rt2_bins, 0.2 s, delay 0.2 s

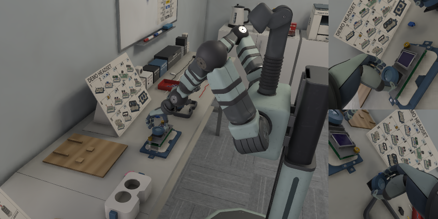R 448 -155 99, -1 1 -100, 98 21 -1, 44, tips 13 11 105, 17 67 106, 3 69 105, -11 64 102. L 454 69 95, 2 1 -100, -97 22 -2, 53, tips 15 -5 105, 17 -69 105, 3 -71 105, -11 -66 102. Base. Camera 46 1076 752, 31 -83 -47, -93 -37 3

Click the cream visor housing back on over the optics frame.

0 129 161 133 119 136 129 163 128 128 128 128 128 128 128 128 128 128 128 128 125 162 132 128 128 134 49 128 130 128 128 126 128 128 125 128 128 125 128 128 128 128
